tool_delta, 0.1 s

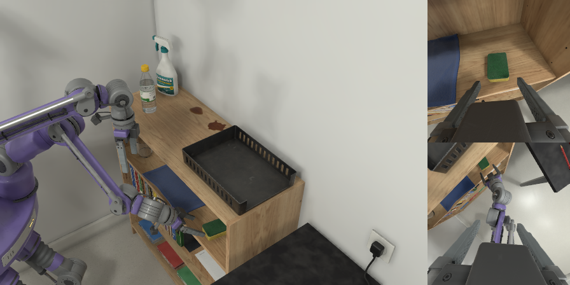R -268 892 1039, 0 100 0, -16 0 -99, 80. L -71 1271 1096, 63 71 31, 44 0 -90, 80. Camera 1351, 0 62 78, 100 1 0

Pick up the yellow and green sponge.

R500500500 L501500505500500500500
